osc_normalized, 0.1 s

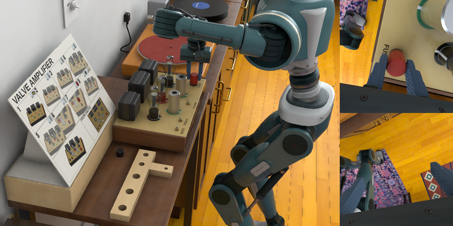R 244 -409 1072, 0 0 -100, 0 -100 0, 110. L 349 38 866, 0 0 -100, 97 25 0, 30. Base. Camera -240 1680 1848, 32 -77 -55, -91 -41 4

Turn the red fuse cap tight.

[0.000, 0.000, 0.000, 0.000, 0.000, 0.000, -1.00, 0.000, 0.000, 0.000, 0.000, 0.000, 0.000, 0.21, 0.000, 0.000, 0.000]
